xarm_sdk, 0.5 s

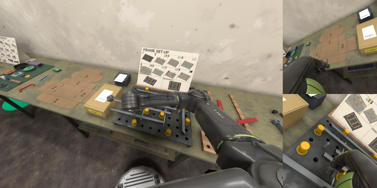R 430 -36 908, -7 3 -100, 90 -43 -7, 23, tips 15 28 124, 24 66 125, 6 66 125, -10 40 66, -21 39 59. L 302 432 1179, 0 0 -100, -100 0 0, 96, tips 15 12 123, 21 -106 124, 4 -106 125, -13 -107 122, -28 -104 102. Base. Head -10 45. Camera 101 -12 1391, 70 -13 -71, -18 -98 0
right.set_servo_cartesian([430.0, -35.7, 908.2, -175.7, 0.0, 64.2])
right.set_gripper_position(201)
right.move_thumb(15.1, 28.1, 124.3)
right.move_index(23.6, 66.1, 125.2)
right.move_middle(6.4, 65.5, 125.4)
right.move_ring(-9.7, 40.4, 65.6)
right.move_little(-21.4, 39.2, 59.5)
left.set_servo_cartesian([302.5, 431.6, 1178.7, 180.0, 0.0, -90.0])
left.set_gripper_position(850)
left.move_thumb(15.1, 12.0, 123.1)
left.move_index(21.1, -105.7, 124.2)
left.move_middle(4.0, -106.2, 125.3)
left.move_ring(-12.5, -106.9, 121.5)
left.move_little(-28.1, -104.4, 102.2)
base.move(0.0, 0.0, 0.0)
head.move(-10.1, 44.9)

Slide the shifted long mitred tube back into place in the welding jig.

right.set_servo_cartesian([430.5, -35.4, 883.5, -175.7, 0.0, 64.2])
right.set_gripper_position(198)
right.move_thumb(15.4, 28.1, 124.4)
right.move_index(23.6, 66.2, 125.2)
right.move_middle(6.4, 65.6, 125.3)
right.move_ring(-9.7, 40.4, 65.7)
right.move_little(-21.3, 38.9, 59.1)
left.set_servo_cartesian([302.5, 431.8, 1178.6, 180.1, 0.0, -90.0])
head.move(-10.0, 44.9)
